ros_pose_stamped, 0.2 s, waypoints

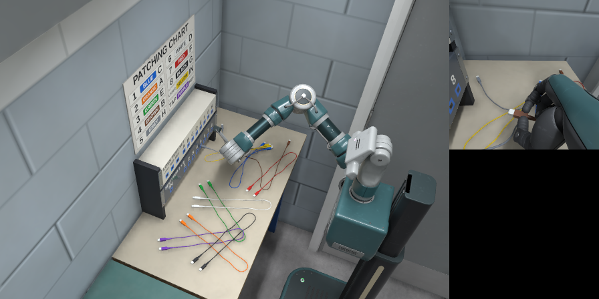R 578 -188 114, 46 -28 -84, -39 -92 8, 0, tips 18 36 106, 18 56 108, 7 45 63, -10 43 56, -22 42 51. Base. Camera 166 935 1345, 25 -65 -72, -92 -40 4
pose: {position: {x: 0.5781, y: -0.1882, z: 0.1138}, orientation: {x: 0.943, y: -0.181, z: 0.264, w: 0.095}}
gripper: {position: 0.0000}
thumb: {thumb_x: 0.0180, thumb_y: 0.0355, thumb_z: 0.1059}
index: {index_x: 0.0184, index_y: 0.0564, index_z: 0.1083}
middle: {middle_x: 0.0068, middle_y: 0.0446, middle_z: 0.0629}
ring: {ring_x: -0.0105, ring_y: 0.0430, ring_z: 0.0560}
little: {little_x: -0.0220, little_y: 0.0417, little_z: 0.0512}
base: {forward: 0.0000, left: 0.0000, turn_left: 0.000}

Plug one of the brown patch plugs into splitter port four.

pose: {position: {x: 0.6040, y: -0.1457, z: 0.1181}, orientation: {x: 0.956, y: -0.090, z: 0.271, w: 0.069}}
gripper: {position: 0.0005}
thumb: {thumb_x: 0.0190, thumb_y: 0.0445, thumb_z: 0.1009}
index: {index_x: 0.0204, index_y: 0.0474, index_z: 0.1023}
middle: {middle_x: 0.0068, middle_y: 0.0444, middle_z: 0.0632}
ring: {ring_x: -0.0107, ring_y: 0.0433, ring_z: 0.0558}
little: {little_x: -0.0216, little_y: 0.0417, little_z: 0.0513}
base: {forward: 0.0001, left: 0.0001, turn_left: 0.000}
